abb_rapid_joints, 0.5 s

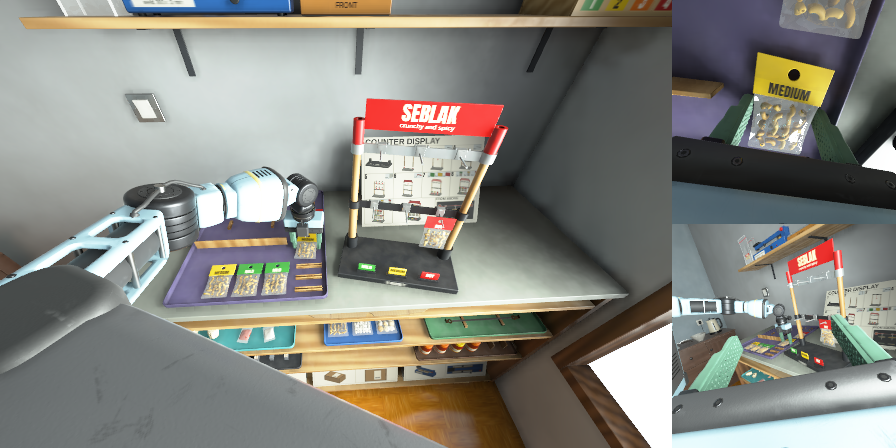R joints -4 46 29 109 146 -69 106, 362 -366 294, 40 90 18, 91 -40 -1, 101. L joints 87 34 -95 60 85 -73 -134, 574 305 19, 0 1 -100, 32 -95 -1, 67. Torso joints 503. Base. Head 21 42. Camera 111 30 584, 69 26 -67, 35 -94 0
T_ROB_R: MoveAbsJ [-4.3,46.4,28.9,108.7,145.9,-68.9,105.8], vmax, fine, tool0;
T_ROB_R: g_MoveTo 101.0;
T_ROB_L: MoveAbsJ [86.7,33.9,-94.7,60.3,85.4,-73.2,-133.9], vmax, fine, tool0;
T_ROB_L: g_MoveTo 67.0;
Set_torso [502.8];
Set_base [0.0,0.0,0.0];
Set_head [20.7,42.0];

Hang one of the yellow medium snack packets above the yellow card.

T_ROB_R: MoveAbsJ [-4.3,46.4,28.9,108.6,145.9,-69.0,105.7], vmax, fine, tool0;
T_ROB_L: MoveAbsJ [91.7,40.4,-95.0,77.6,79.9,-74.3,-122.2], vmax, fine, tool0;
T_ROB_L: g_MoveTo 57.1;
Set_base [-0.1,0.1,0.0];
